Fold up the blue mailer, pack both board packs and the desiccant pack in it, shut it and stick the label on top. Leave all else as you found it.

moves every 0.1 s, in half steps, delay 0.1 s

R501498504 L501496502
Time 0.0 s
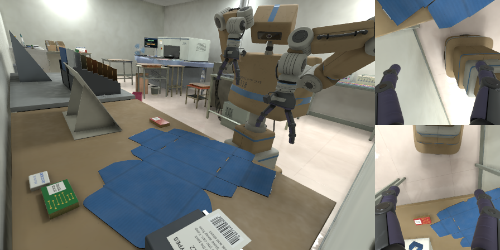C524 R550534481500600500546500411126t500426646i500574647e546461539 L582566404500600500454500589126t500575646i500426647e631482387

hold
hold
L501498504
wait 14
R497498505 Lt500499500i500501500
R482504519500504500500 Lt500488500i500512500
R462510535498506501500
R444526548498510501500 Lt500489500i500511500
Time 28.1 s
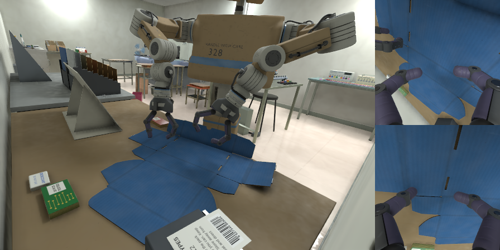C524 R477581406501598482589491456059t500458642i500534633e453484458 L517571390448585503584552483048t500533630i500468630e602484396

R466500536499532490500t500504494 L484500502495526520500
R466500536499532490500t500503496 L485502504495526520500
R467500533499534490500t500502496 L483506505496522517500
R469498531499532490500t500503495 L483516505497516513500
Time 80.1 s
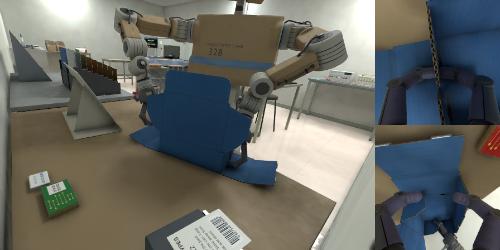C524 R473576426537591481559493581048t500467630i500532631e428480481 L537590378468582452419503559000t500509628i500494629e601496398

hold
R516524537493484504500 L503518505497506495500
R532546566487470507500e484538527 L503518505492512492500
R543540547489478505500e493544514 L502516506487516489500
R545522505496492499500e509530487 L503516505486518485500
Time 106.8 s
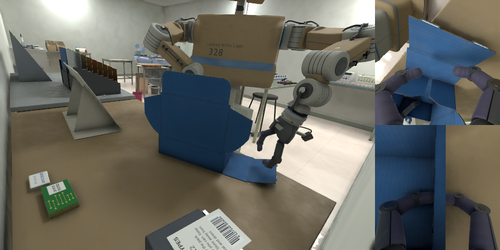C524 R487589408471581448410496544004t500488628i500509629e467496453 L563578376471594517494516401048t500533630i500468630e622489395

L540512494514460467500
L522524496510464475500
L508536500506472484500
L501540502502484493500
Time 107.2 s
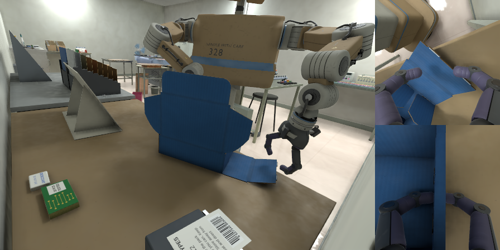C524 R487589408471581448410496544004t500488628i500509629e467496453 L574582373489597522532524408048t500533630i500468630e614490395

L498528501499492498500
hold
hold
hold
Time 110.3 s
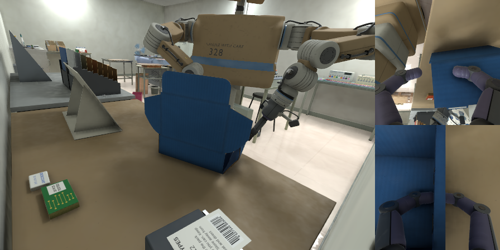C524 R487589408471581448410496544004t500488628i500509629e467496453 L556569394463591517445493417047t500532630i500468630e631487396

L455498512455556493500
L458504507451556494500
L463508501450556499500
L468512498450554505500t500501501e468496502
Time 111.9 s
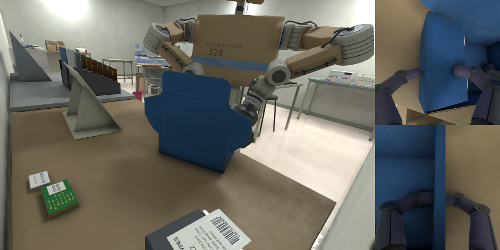C524 R487589408471580448410496544004t500488628i500509629e467496453 L538575390451577458414466538048t500533632i500469630e615491395

L497520490484500469500t500502500i500500501
L499522490487500472500t500499500i500504499
L499522490488498478500
L502522491492498484500t500496498i500505498
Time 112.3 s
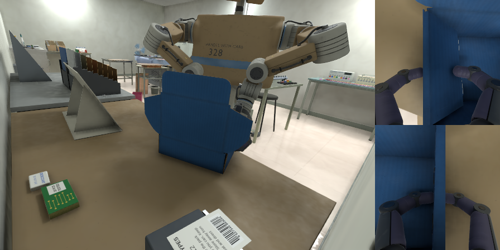C524 R487589408471581448410496544004t500488628i500509629e467496453 L538580388467581451410490543044t500532631i500472631e599491397

L502520491495500487500i500504499
L502518491496500493500t500495499i500505499
L501514489
L502506491t500496500i500503500
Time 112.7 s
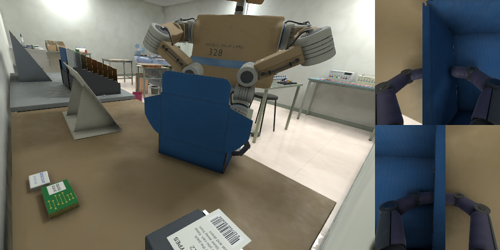C524 R487589408471581448410496544004t500488628i500509629e467496453 L538585385475581447410500543035t500529629i500477629e593494400

L503500495t500496500i500503500
Lt500496499i500504499
Lt500495499i500505499
R501498502500500500500 L501498502t500494499i500506499
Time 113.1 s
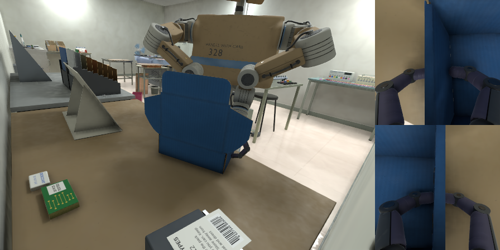C524 R487589408471581448410496544004t500488628i500509629e467496453 L538586384475581447410500543028t500526629i500481629e593495400

Lt500493498i500506498
Lt500493498i500507498
Lt500493497i500508497
Lt500493497i500510497
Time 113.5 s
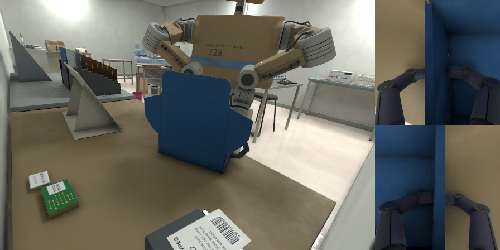C524 R487589408472581449410497544004t500488629i500509630e467496453 L538586384475581447409500542022t500522629i500483628e593495400

Lt500492497i500511496
R501504504495500503500 L500494500
R499510504491502506500 L500488494500502500500
R500512506 L500488492i500509496
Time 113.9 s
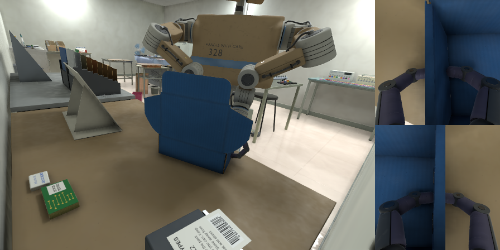C524 R487589408471580448410496544004t500488629i500509630e467496453 L538586384475581447410500543021t500522630i500484629e594494400

L502492491t500492496i500510495
L502494493t500490495i500512493
L505494495497500497500t500488494i500514492
Li500515492
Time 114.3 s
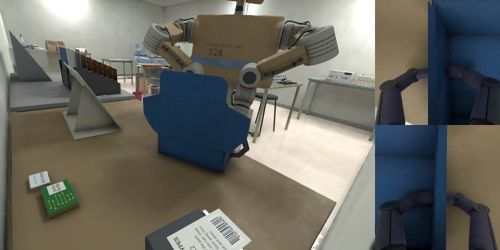C524 R486589408471580448411496545004t500488629i500509630e467497453 L538584383474581447410500544020t500522630i500485629e595493399

Lt500487493i500515491
Lt500486493i500516490
hold
Li500516489
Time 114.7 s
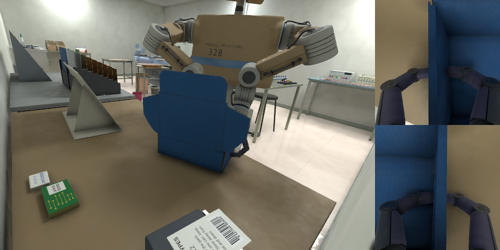C524 R486589408471580448411497545004t500488629i500509630e467497453 L538584383475581447410501544018t500521630i500486630e594493399

Lt500484492i500519488
hold
hold
L500496500499500498500t500487493i500519488
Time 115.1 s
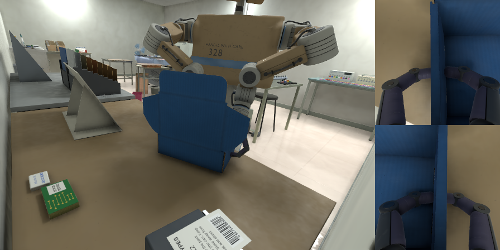C524 R486589408471580448411497545004t500488629i500509630e467496453 L538584382475581447410501543011t500517629i500489629e594493399

Lt500489494i500518489
Lt500490495i500518490
Lt500489495i500518489
Li500519488
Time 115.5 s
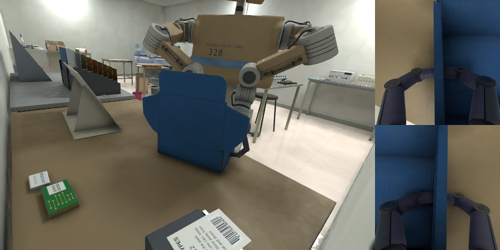C524 R486589408471580448411497545004t500488629i500509630e467496453 L539584382476581446410502544004t500512629i500491629e594493399

L497494505
L497492503
hold
L497494503
hold
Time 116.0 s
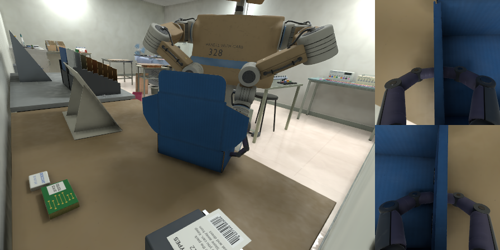C524 R486589408471580448411497545004t500488629i500509630e467496453 L539584382476581446410502544004t500512629i500491629e594493399

hold
L499508504496502501500t500490494i500517488
L501520504492504500500t500492495i500516490
L501526504t500493496i500514491
L499524504t500494496i500513491
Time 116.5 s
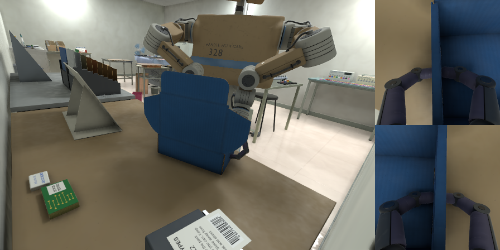C524 R486589408470580448411496545004t500488629i500509630e467497453 L539586382475579444411504545004t500512629i500491629e593494400

L499530504t500494497i500512493
L499530504t500495498i500512494
L500526506t500494498i500511496
L499526504
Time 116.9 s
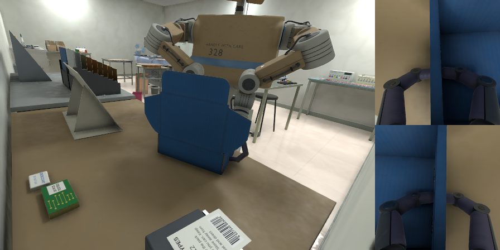C524 R486589408470580448411496545004t500488629i500509630e468497453 L539588382475579444411504545005t500512628i500491628e593496400

L501524504t500495498
Li500511495
R501512504493498504500
hold
hold
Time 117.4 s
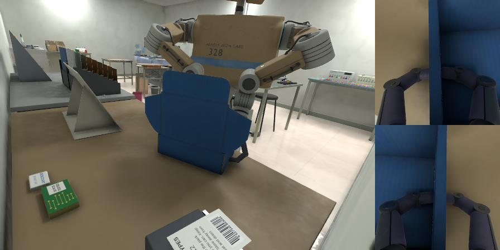C524 R486589408470580448411496545004t500488629i500509630e468497453 L539589382476580445411504545005t500512628i500490629e593496400

R501504504t500509495i500484490 L501510504499500498500t500494497i500513494
R501498504t500503498i500494497 L501498504503500497500t500490494i500518489
R501494504t500499500i500501500 L501496504501500498500
R501492504t500497500i500503500 Lt500488493i500520488
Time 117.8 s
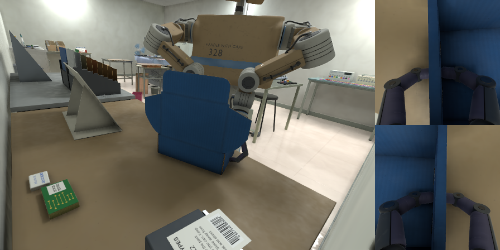C524 R486589408470580448411496545005t500488629i500509630e468497453 L539589382478582448411504545004t500512628i500491629e593496400

R501486504t500495500i500505500 L501496504
R501480504t500485501i500516499
R504470507i500515500
R507458511t500492501i500510500
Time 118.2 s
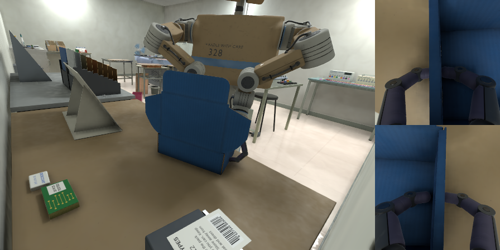C524 R486586408469578446411496545017t500481629i500515630e468496453 L539589382478582447411504545004t500512629i500491630e593495400

R508446514t500499501e512454491
R509436518t500502500e522434488
R511430520e530418488
R509432520e530416494
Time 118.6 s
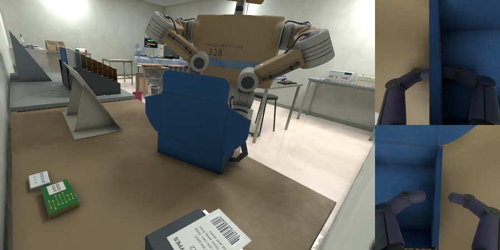C524 R488574411469578445410496544034t500474630i500525630e470487451 L539589382478582447411505545004t500512629i500491630e593495400

R506456515e520444499
R502482508e508478500
Re500498500
L499498502
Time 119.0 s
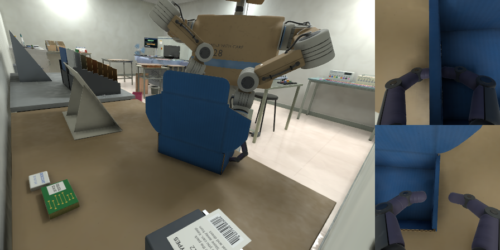C524 R489567413469578445411496545034t500475630i500525630e475475450 L539589382478582447411504545004t500512629i500491630e593496400

Lt500489493i500517488
Lt500488492i500519487
Lt500489493i500518488
R501498504 Lt500492496i500512493
Lt500495497i500509495
hold
Lt500493496i500511493
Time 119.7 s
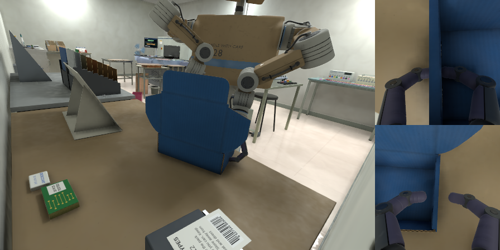C524 R489567413469578446411496545034t500475630i500525630e475475450 L539589382478582447411505545004t500512629i500491630e593496400

Lt500492496i500513492
Rt500498502i500502502 Lt500491495i500514491
Rt500489510i500512511
Rt500472516i500530517
Rt500463514i500537514
Rt500466507i500532507
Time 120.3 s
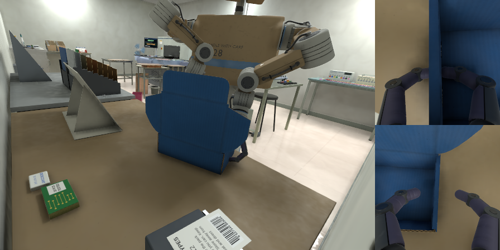C524 R489567413469578446411496545058t500463640i500537641e475475450 L539589382477582447411504545004t500512629i500491630e593496400

Rt500479501
Rt500488499i500512499
hold
hold
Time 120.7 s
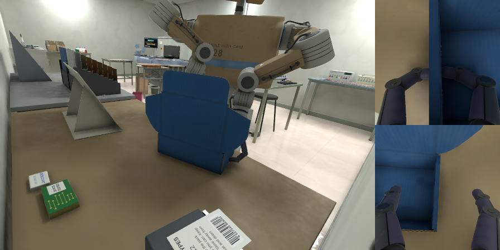C524 R489567413469578446411496545126t500427647i500572647e475475450 L539589382477582447411504545004t500512629i500491630e593496400

R493490522496518486500t500512499i500489499e483486506 L484498519500496500500t500490494i500516489
R484484543492534471500i500488500e464482512 L468498535500492500500t500489493i500518488
R479482553492544463500i500490499e449480517 L458498546500490500500t500488492i500520486
R477486554496546462500t500507499i500490499 L456498547500488500500
